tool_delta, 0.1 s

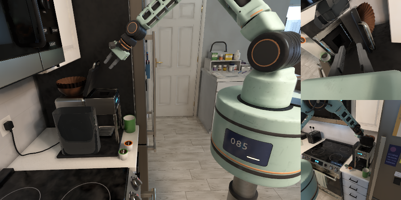R -225 176 899, -69 72 4, -68 -66 32, 28. Camera 626, -1 38 93, 100 2 0

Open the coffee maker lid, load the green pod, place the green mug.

R504454504501495525512
